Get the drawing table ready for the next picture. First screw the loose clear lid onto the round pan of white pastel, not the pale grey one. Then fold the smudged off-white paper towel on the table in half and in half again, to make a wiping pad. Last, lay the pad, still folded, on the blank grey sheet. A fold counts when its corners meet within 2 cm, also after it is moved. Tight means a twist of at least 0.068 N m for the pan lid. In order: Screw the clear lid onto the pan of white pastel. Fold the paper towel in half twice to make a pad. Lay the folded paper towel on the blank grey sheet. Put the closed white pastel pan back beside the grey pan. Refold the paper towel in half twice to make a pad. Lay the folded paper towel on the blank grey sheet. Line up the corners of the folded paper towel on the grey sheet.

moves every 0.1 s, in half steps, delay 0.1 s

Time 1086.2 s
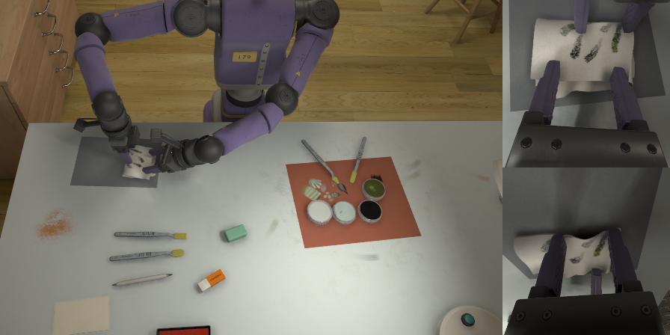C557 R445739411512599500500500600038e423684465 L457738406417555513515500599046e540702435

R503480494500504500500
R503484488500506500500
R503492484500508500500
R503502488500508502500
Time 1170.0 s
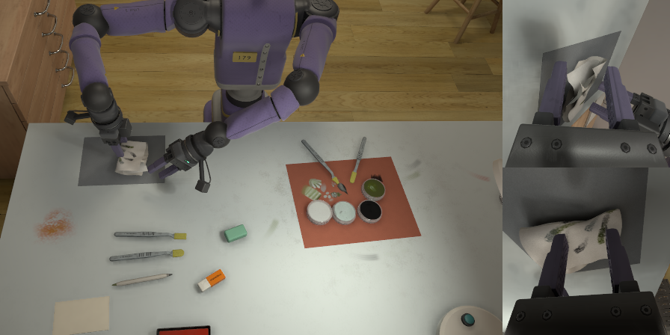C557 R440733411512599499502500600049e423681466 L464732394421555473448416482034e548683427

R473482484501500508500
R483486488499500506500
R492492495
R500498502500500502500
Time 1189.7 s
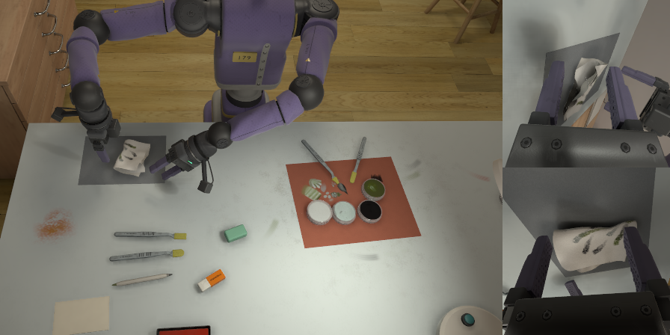C557 R435729408508600500506499600066e423682464 L465732393421554473448416483039e552686427

hold
R504500504498500500488
R513500509498502502500
R525500516496504506466
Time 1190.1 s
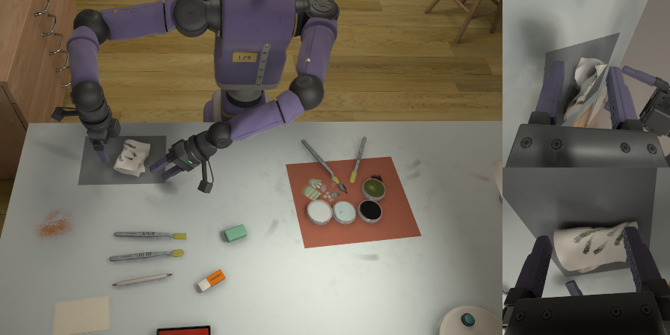C557 R435729409507600499506501600056e423682465 L465732393421554473448416483039e552686427

R540502524491508507500
R552504531487510507468
R553504533487510507500
R552504531487510507485
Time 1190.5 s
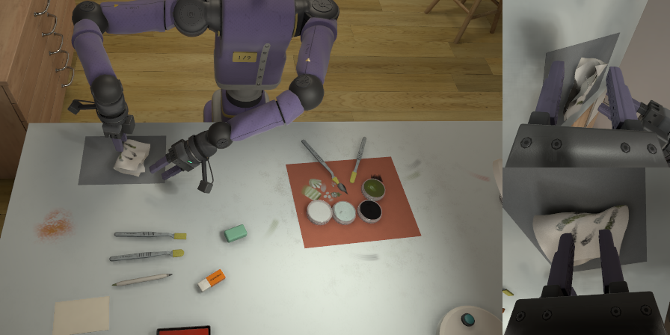C557 R444730414501600491512508599008e422677470 L465732393421554473448416483039e552686427

R544510524484508505500
R535516515482508504500
R525518510484506503500
R518518506488504501500 L501498508500500500492
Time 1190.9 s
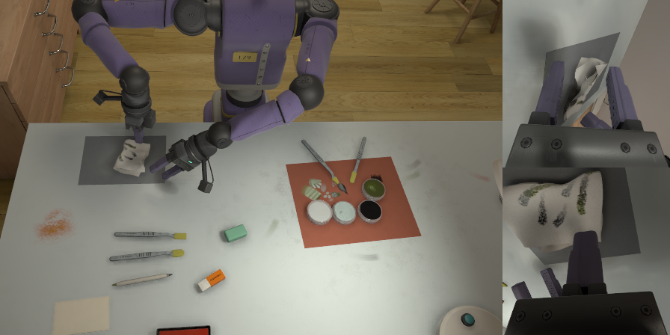C557 R453733418496598479518521596000e422676472 L465732393421554473448416483039e552686427

R510516503492502501500 L499496514500502500500
R504516502 L494494524500504498477
R502514504 L489492535500510498500
R502512504 L484490541500514498483
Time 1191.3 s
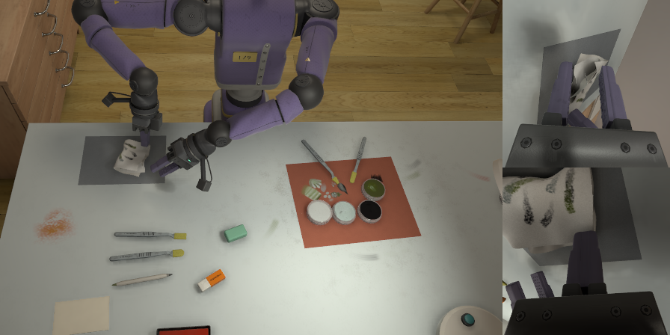C557 R454737418495597475519526595000e422677472 L464731396420555475447417484016e551685427

R502510502 L482490543500514496500
R502506502 L482492543502512496500
R502502502 L479496536500510498500
L477500530500508500500
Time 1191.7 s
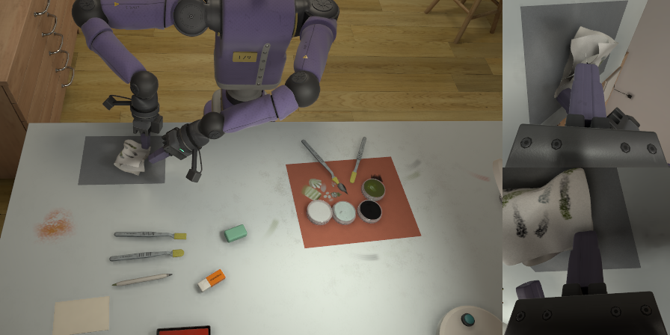C557 R454739418495597475519526595000e422677471 L459730404420558484444418489000e548684428

L478504526
L480506522500504500500
L487510517
L489516513
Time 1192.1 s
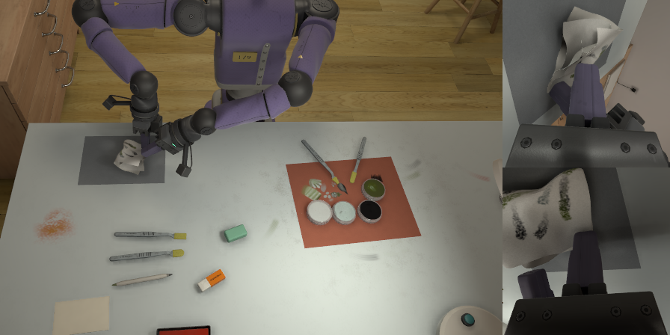C557 R454739418495596474518526595000e422677472 L455731408419557488443418491000e545687429

L489520509498498500500
L490520505
L492522503
L492522501
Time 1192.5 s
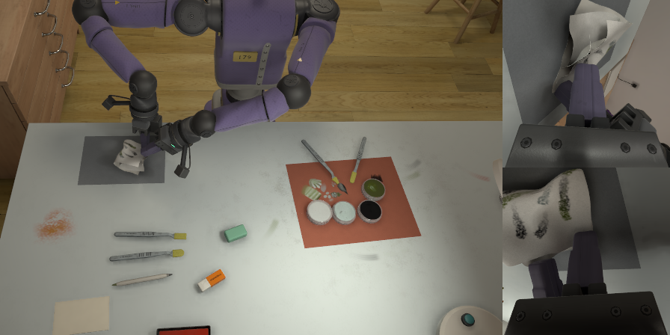C557 R454739418496596474518526595000e422676472 L454734409418556489444417491000e544690429

L490518497
L491514493496492498500
L489512489
L487508485496492498500
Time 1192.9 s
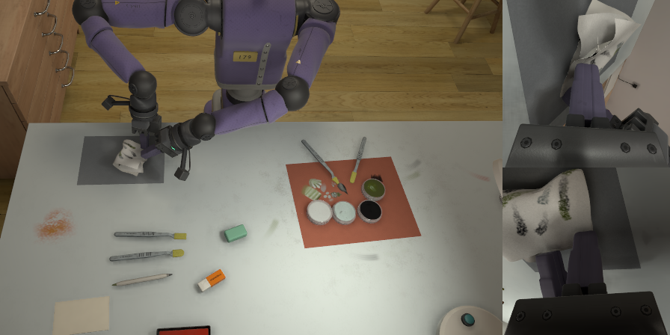C557 R454739418495597474519526595000e422677472 L454736409418556489444417491000e543691430

L487502483498490498500
L495498488498490498500
L499496488498492498500
L499496490500492498500
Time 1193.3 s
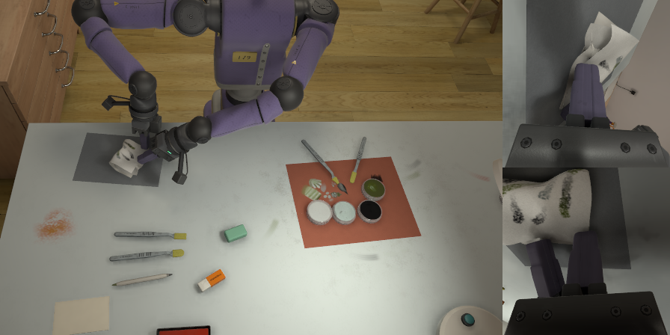C557 R454739418496597474519526595000e422677471 L452738405419556484445417489000e541692431

L499496492
L499496494500496498500
L500496498500496498500
hold
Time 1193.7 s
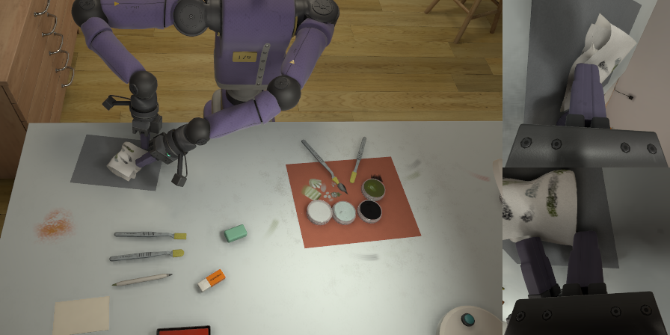C557 R454739418496597475519526595000e422677471 L451737403419556482445417488000e539693432

hold
hold
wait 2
L506496504
hold
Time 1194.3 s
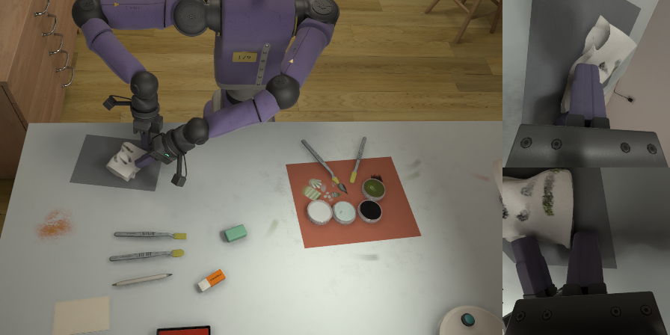C557 R454739418495597475519526595000e422678471 L451737403420557482444418487000e539692432

L504496504
hold
hold
R502490502502500500500
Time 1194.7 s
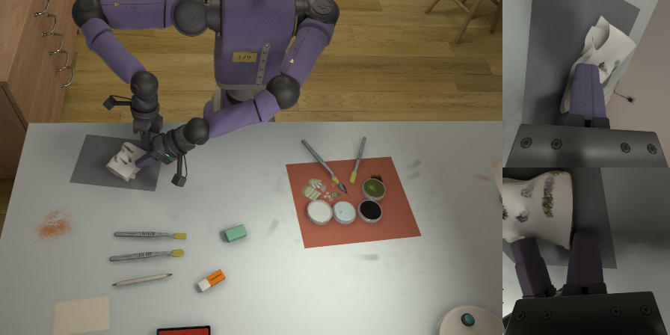C557 R454739418495597475519526595000e422678471 L451737402420557482444418487000e539692432

R502482504504498498500
R503472506508496499500
R503466506510496499500 L503498506500500500510
R502470504508496499500 L505498506500496500506
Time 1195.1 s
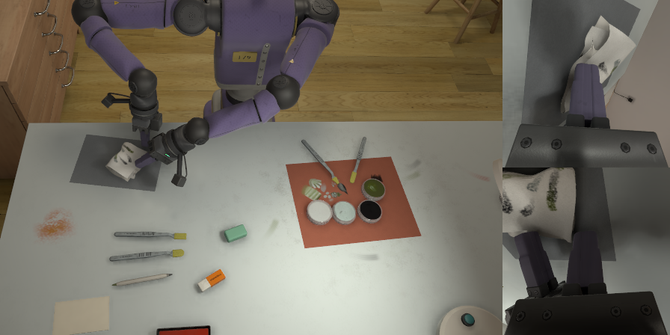C557 R455735419496598479517521596000e422677471 L451737402420557482444418487000e539692432

R502480504506498499500 L505496508500494500500
R502488502 L507498513500490498500e500490498
L509498515500488498500e506494499
L509498517500488500500e510504499
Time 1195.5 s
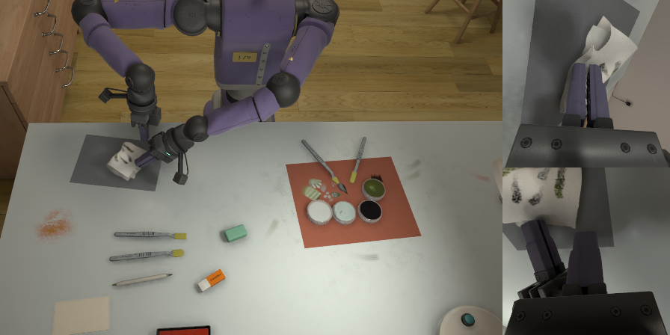C557 R455731419497598483516518597000e422677471 L452737403422558477444419484002e540690431

L509498515500488502500e510512499
L507498511500490502500
L505498508
L506492504498498500500
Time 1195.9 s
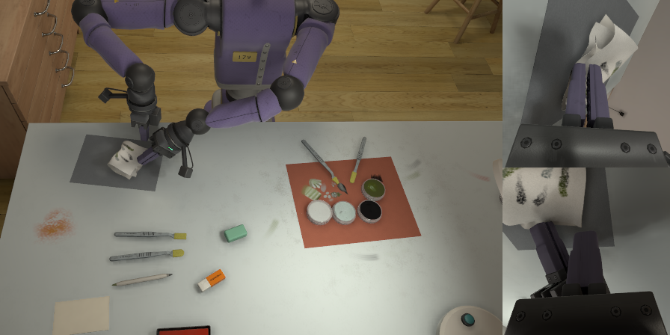C557 R455731419497598483516518597000e422677471 L453737405423557471446418479002e542692431

L506484504
L504480504500500500500
L504478504
R496494496504500500500 L508478501
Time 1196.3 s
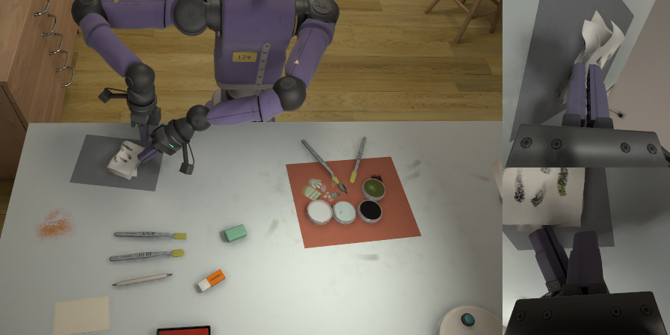C557 R455731419497598483516518597000e422677471 L453734405423557471447418479002e543690430

R489490489508502499500 L512478497500502500507
R482488478510504497500 L523484492500504502500
R478486470512506497500 L533488487498504504511
R483490464512506499500 L532496481498506502500e517474493
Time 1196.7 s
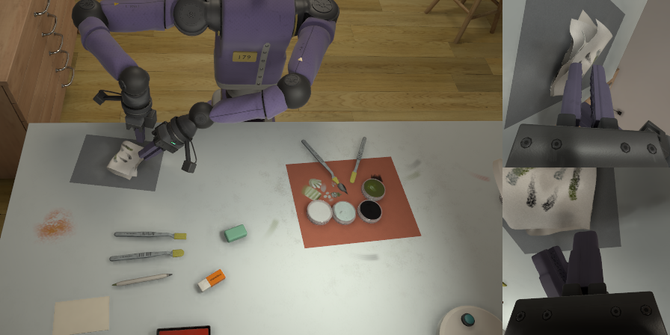C557 R451729415499599490518511598000e423681467 L457730403422557472447418481015e548687428

R489496461510506499500 L528502476500508502513e500462496
R491500459508508499500 L522504472500508502500e488468499
R493502461506508501500 L519504469498506502507e496504500
R495500467504506500500 L516502475498504502500e512536501
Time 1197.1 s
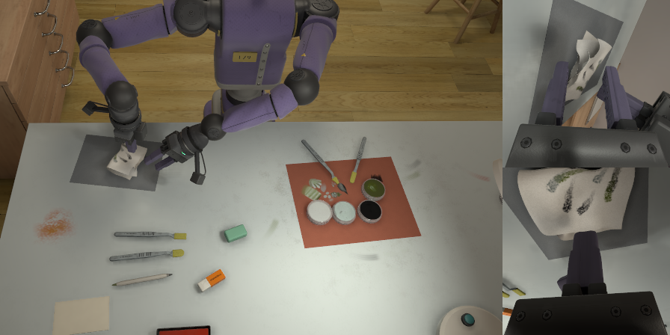C557 R448729405500600498524502597000e426689457 L462731396420555476447417484038e548682428

R498500476502504500500 L515504487500506502500e512550501
R499500488 L510502495e506540503
hold
R500498502500500500500 L501498506
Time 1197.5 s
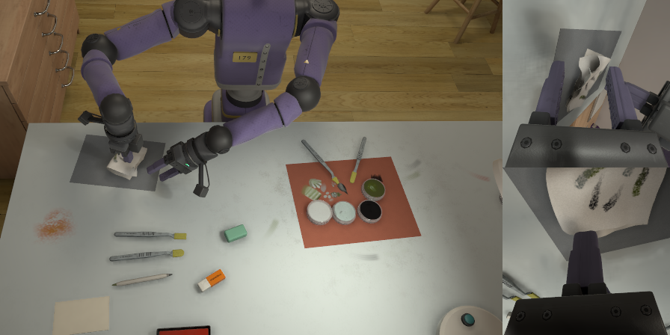C557 R447729401500600500526500597000e428690453 L464732392419554478448416486038e550689428

R502498502
hold
hold
R504502502
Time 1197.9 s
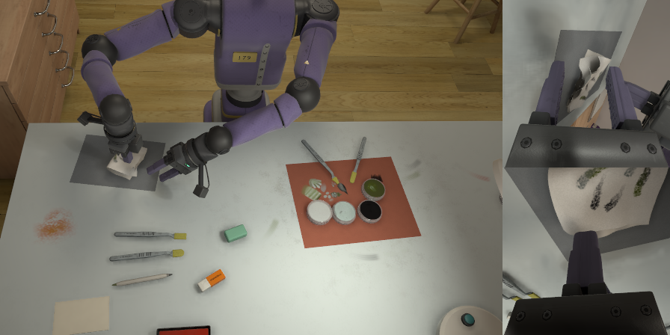C557 R447729400500600500526500597000e428691453 L464732392419554478448416486038e550689428

R506506503500504500500
R508512501
R508516499500504502500
R508516501
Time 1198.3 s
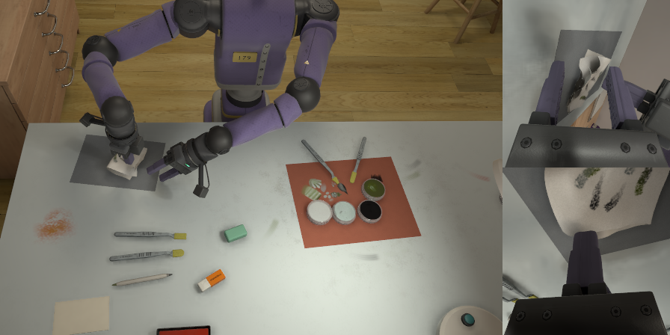C557 R448732400500600500528500596000e429692452 L464732392419554478448416486038e550689428

R506514503498502500500
R502512502
R500510500500500500500
R502512500
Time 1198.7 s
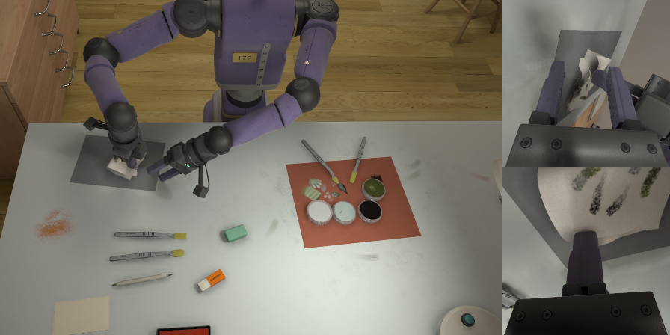C557 R449735400500600500530500596000e429693452 L464732392419554478448416486038e550689428

R502512502
R502508502
R502504502
R502502502
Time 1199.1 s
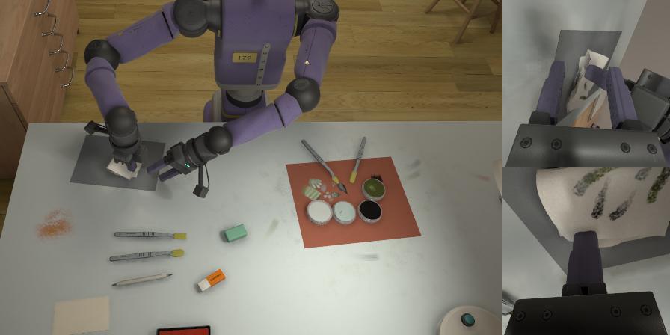C557 R449738399500600500529500596000e429694452 L464732392419554478448416486038e550689428

hold
hold
R502500504
R502502504
R502506502
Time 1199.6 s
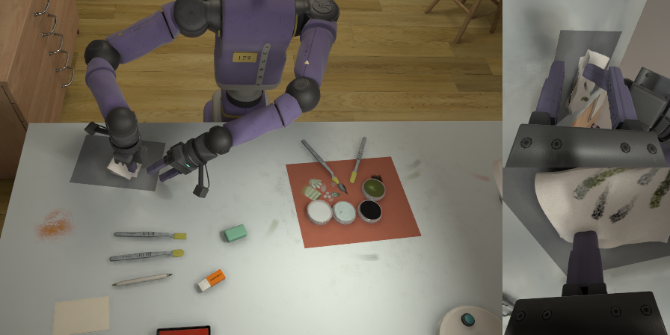C557 R449738399500600500529500596000e429694452 L464732392419554478448416486038e550689428

R502508502
R502506504
R502504504
R502502502
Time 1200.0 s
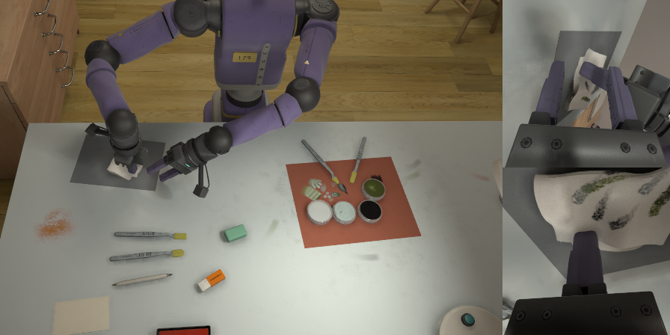C557 R449740400500600500529500596000e429694453 L464732392419554478448416486038e550689428

hold
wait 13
R502498502
R502494502
R502488502
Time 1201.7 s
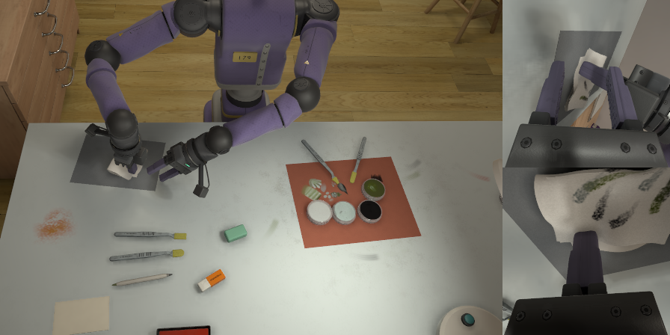C557 R449739399500600500529500596000e429694452 L464732392419554478448416486038e550689428

R502484504
R502484504
R502484502
R502484502
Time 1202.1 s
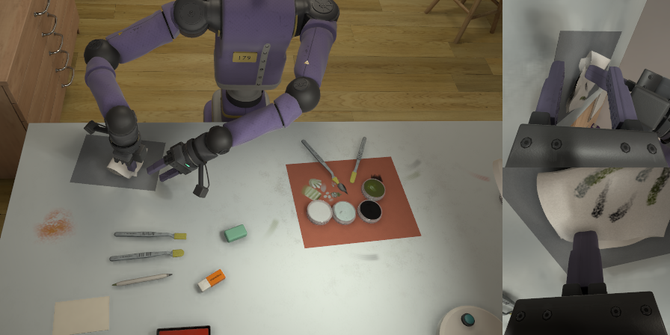C557 R449736399500600500529500596000e429693452 L464732392419554478448416486038e550689428

R502484502
R502482504
R497482506500498500510
R489478509500496500500
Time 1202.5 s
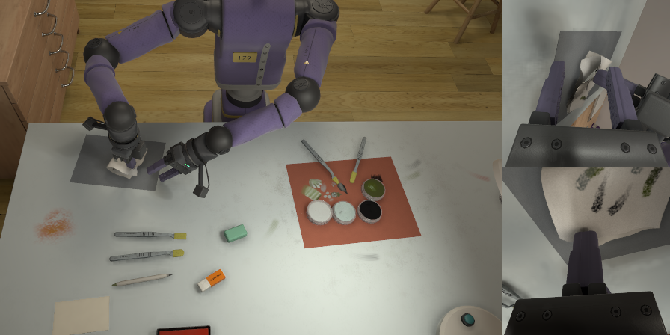C557 R448733400500600500529500596000e429692452 L464732392419554478448416486038e550689428

R479476512500494500530
R467482515498492498500
R454488520499490494540
R448494524499490492500
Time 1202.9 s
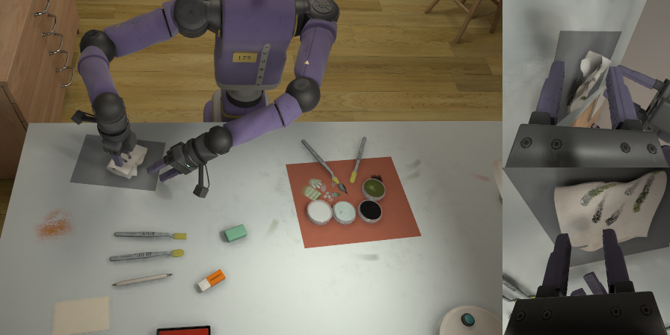C557 R441729403502600499523500597044e426688458 L464732392419554478448416486038e550689428

R450496524499490494523
R460496521498490496500
R473496516498494498500
R485498509500498498500
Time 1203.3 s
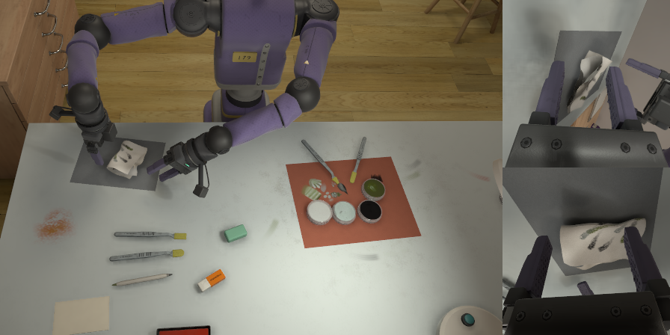C557 R431729406507600498516501599067e423683464 L464732392419554478448416486038e550689428

hold
hold
hold
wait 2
R516500501500502502489
